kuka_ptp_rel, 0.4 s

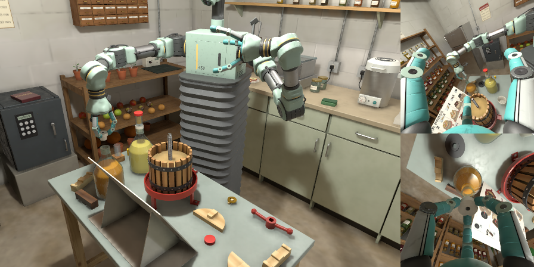R joints 87 25 -88 56 -128 108 98, 643 -230 298, 0 0 -100, 21 98 0, 30, tips 0 -23 146, 21 11 146, -20 12 146. L joints 54 37 0 105 -90 102 -139, 446 178 637, 4 -100 -7, -99 -5 10, 142, tips 0 82 147, 71 -41 147, -71 -41 147. Torso joints 492. Base. Camera 1430 562 806, -82 -37 -43, -42 91 2

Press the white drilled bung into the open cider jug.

R: PTP_REL {A1 -1.83, A2 -0.05, A3 0.28, A4 0.12, A5 -0.23, A6 -1.74, A7 0.52}
R: GRIP(15.3)
R: SET_thumb({thumb_x 0.0, thumb_y 1.1, thumb_z -1.1})
